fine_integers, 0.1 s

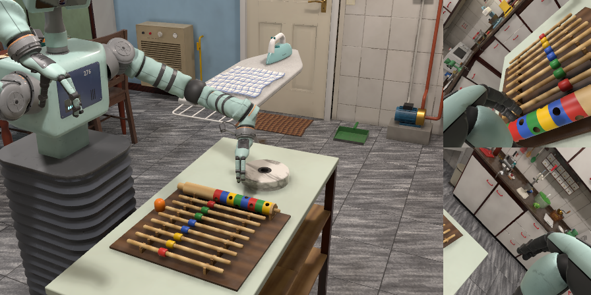R 403 -390 1311, 0 0 -100, 100 0 0, 81, tips 13 -10 103, 18 89 104, 3 90 105. L 551 155 919, 3 -9 -100, -40 91 -9, 51, tips 13 -7 105, 18 -72 106, 4 -71 106. Base. Camera 1142 -1078 1657, -42 80 -42, 89 46 -2
40326,-39005,131139,-22209,-22185,-28,8060,1259,-1034,10330,1784,8898,10428,338,8962,10528,55135,15514,91910,-6350,30641,-1460,5137,1279,-744,10471,1755,-7175,10572,359,-7107,10558,0,0,0

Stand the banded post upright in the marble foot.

40328,-38996,131137,-22208,-22186,-51,8060,1258,-1031,10331,1784,8896,10429,338,8961,10529,54062,13764,91456,-4261,31348,-1041,5139,1291,-710,10471,1754,-7127,10587,357,-7116,10555,0,-1,0
